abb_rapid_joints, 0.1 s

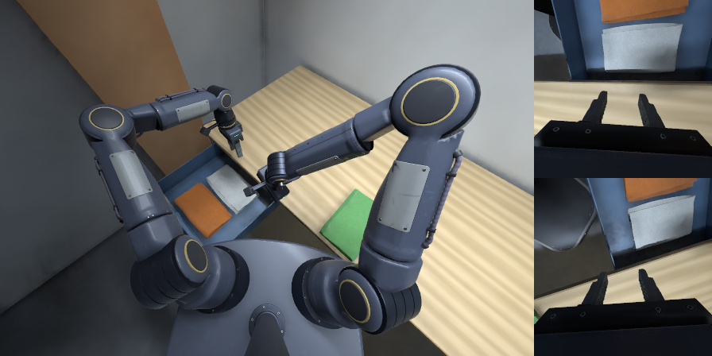R joints -18 47 22 120 110 -33 -34, 356 34 902, 17 15 -97, 73 64 23, 49. L joints 29 62 51 79 -55 77 -15, 524 180 902, -18 -15 -97, 73 64 -23, 49. Torso joints 558. Base. Head 6 60. Camera 40 8 1555, 49 5 -87, 10 -100 0
T_ROB_R: MoveAbsJ [-18.3,46.9,22.3,120.1,110.4,-33.2,-33.8], vmax, fine, tool0;
T_ROB_R: g_MoveTo 49.1;
T_ROB_L: MoveAbsJ [29.2,62.1,50.9,79.3,-55.3,76.9,-15.3], vmax, fine, tool0;
T_ROB_L: g_MoveTo 49.4;
Set_torso [558.1];
Set_base [0.0,0.0,0.0];
Set_head [5.7,60.2];

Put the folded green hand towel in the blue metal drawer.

T_ROB_R: MoveAbsJ [-18.3,46.9,22.3,120.1,110.4,-33.3,-33.8], vmax, fine, tool0;
T_ROB_L: MoveAbsJ [29.2,62.0,50.9,79.4,-55.3,76.9,-15.3], vmax, fine, tool0;
Set_base [-4.4,-0.9,-7.0];
Set_head [5.8,60.2];
